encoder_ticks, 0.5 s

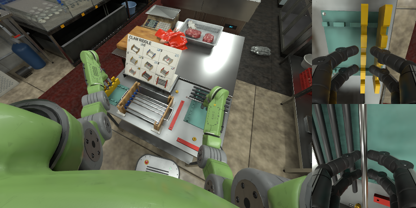R joints 3 -2 33 77 143 104 -22, 582 -243 66, 35 -9 -93, -90 23 -36, 7, tips 18 -11 146, 18 12 146, -18 12 146, -18 -11 146. L joints 34 36 18 46 137 124 -1, 553 510 100, 0 0 -100, 24 97 1, 17, tips 18 17 146, 18 -17 147, -18 -17 147, -18 17 146. Torso joints 763. Base. Head 13 60. Camera 100 16 785, 49 11 -87, 23 -97 0
2085,2023,2419,2922,3679,3233,1794,7,18,-11,146,18,12,146,-18,12,146,-18,-11,146,2430,2459,2249,2575,3606,3456,2042,17,18,17,146,18,-17,147,-18,-17,147,-18,17,146,763,0,0,2048,2197,2729

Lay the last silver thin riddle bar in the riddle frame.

1933,1993,2555,2936,3493,3518,1764,0,18,-1,142,18,-1,141,-18,-1,141,-18,2,140,2430,2460,2248,2575,3606,3456,2042,18,18,17,146,18,-17,147,-18,-17,147,-18,17,146,763,0,0,2048,2195,2727
